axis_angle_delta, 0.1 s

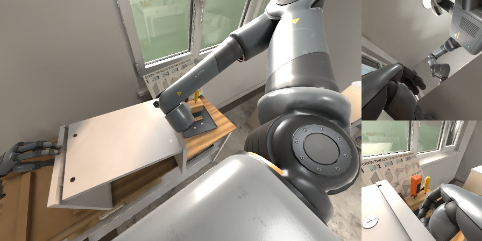R 453 -222 1042, 44 18 -88, 40 -92 1, 0, tips 16 41 106, 24 52 108, 6 44 69, -13 41 62. L 471 227 1105, -13 -85 -50, 8 50 -86, 49, tips 17 -14 124, 27 -80 125, 6 -80 124, -13 -40 67. Base. Head -33 54. Camera 112 -40 1518, 50 -32 -80, -54 -84 0

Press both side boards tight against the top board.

right position: -0.6 0.4 0.0; rotation: -0.33 0.22 -0.92 0.9; thumb: 0.1 0.1 -0.1; index: 0.0 -0.1 0.0; middle: 0.0 0.0 0.0; ring: 0.0 0.0 0.0
left position: 0.0 -0.4 0.0; rotation: 0.03 0.03 -1.00 1.1; gripper: 4.9; thumb: 0.0 0.0 0.0; index: 0.0 0.0 0.0; middle: 0.0 0.0 0.0; ring: 0.0 0.0 0.0
base: 0.0 0.0 0.0
